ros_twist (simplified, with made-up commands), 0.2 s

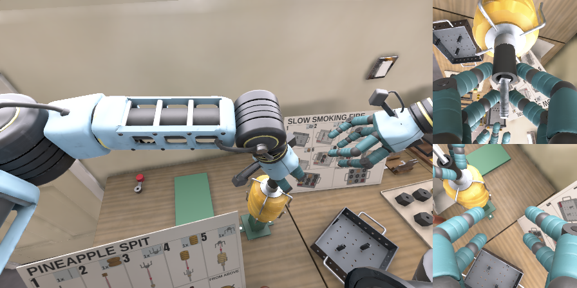R 346 -364 369, 34 48 -81, 82 -58 0, 45, tips 19 -31 131, 19 31 131, -19 31 131, -19 -31 131. L 335 -221 331, 13 -47 -87, 96 27 0, 22, tips 18 19 131, 19 -20 131, -19 -13 129, -19 11 129. Base. Head -13 47. Camera 130 -20 689, 67 -15 -73, -22 -98 0

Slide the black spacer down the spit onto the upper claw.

right_twist: {linear: {x: 0.000, y: 0.000, z: 0.000}, angular: {x: 0.00, y: 0.00, z: 0.00}}
right_gripper: {position: 0.045}
right_thumb: {thumb_x: 0.000, thumb_y: 0.000, thumb_z: 0.000}
right_index: {index_x: 0.000, index_y: 0.000, index_z: 0.000}
right_middle: {middle_x: 0.000, middle_y: 0.000, middle_z: 0.000}
right_ring: {ring_x: 0.000, ring_y: 0.000, ring_z: 0.000}
left_twist: {linear: {x: 0.000, y: 0.000, z: 0.000}, angular: {x: 0.00, y: 0.00, z: 0.00}}
left_gripper: {position: 0.027}
left_thumb: {thumb_x: 0.000, thumb_y: 0.022, thumb_z: 0.004}
left_index: {index_x: 0.000, index_y: -0.029, index_z: 0.003}
left_middle: {middle_x: 0.000, middle_y: -0.013, middle_z: -0.001}
left_ring: {ring_x: 0.000, ring_y: 0.013, ring_z: -0.001}
cmd_vel: {linear: {x: 0.000, y: 0.000}, angular: {z: 0.00}}
head: {pan: 0.00, tilt: 0.00}
